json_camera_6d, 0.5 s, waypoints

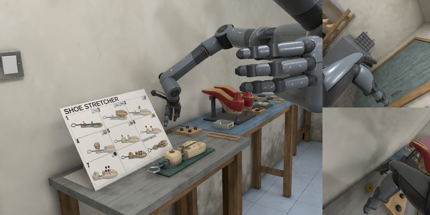R 41 71 1532, -14 95 28, 35 -22 91, 96, tips 16 -12 122, 29 106 124, 6 106 124, -13 40 66. L 146 -77 469, -88 1 47, 45 -23 86, 96, tips 17 13 122, 29 -106 123, 6 -107 125, -18 -107 121. Base. Camera 465, -6 -97 -22
{"right": {"position": [0.041, 0.071, 1.532], "rotation": [-0.926, -0.229, 0.301, 0.350, -0.215, 0.912], "gripper": 0.096, "thumb": [0.016, -0.012, 0.122], "index": [0.029, 0.106, 0.124], "middle": [0.006, 0.106, 0.124], "ring": [-0.013, 0.040, 0.066]}, "left": {"position": [0.146, -0.077, 0.469], "rotation": [-0.118, -0.972, -0.201, 0.453, -0.233, 0.861], "gripper": 0.096, "thumb": [0.017, 0.013, 0.122], "index": [0.029, -0.106, 0.123], "middle": [0.006, -0.107, 0.125], "ring": [-0.018, -0.107, 0.121]}, "base": [0.000, 0.000, 0.000]}

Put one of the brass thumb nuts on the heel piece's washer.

{"right": {"position": [0.040, 0.085, 1.537], "rotation": [-0.927, -0.223, 0.302, 0.349, -0.221, 0.911], "gripper": 0.059, "thumb": [0.017, 0.011, 0.123], "index": [0.027, 0.083, 0.125], "middle": [0.006, 0.082, 0.124], "ring": [-0.013, 0.040, 0.066]}, "left": {"position": [0.146, -0.077, 0.469], "rotation": [-0.118, -0.972, -0.201, 0.453, -0.233, 0.861], "gripper": 0.096, "thumb": [0.017, 0.013, 0.122], "index": [0.029, -0.106, 0.124], "middle": [0.006, -0.107, 0.125], "ring": [-0.018, -0.107, 0.121]}, "base": [0.000, 0.000, 0.000]}
